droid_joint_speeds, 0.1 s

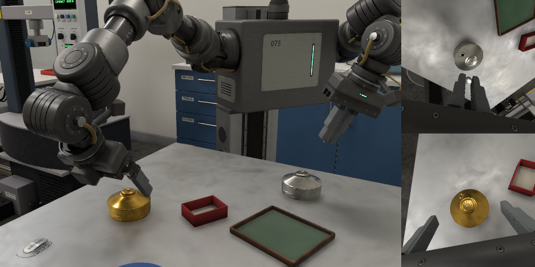R joints -57 140 -19 63 -13 90 -6, 421 -602 73, -41 46 -79, 75 66 0, 110. L joints 113 -21 -115 51 -56 58 160, 504 -178 134, -29 -30 -91, -26 -89 38, 11. Torso joints 641. Base. Camera 1075 -723 374, -87 39 -30, 41 91 -1

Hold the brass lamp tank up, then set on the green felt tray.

[-0.06, -0.06, 0.11, 0.27, -0.01, -0.34, 0.04, 0.00, 0.00, 0.01, 0.01, 0.01, 0.00, -0.01, 0.00, 1.00, 0.000, 0.000, 0.000, 0.00]
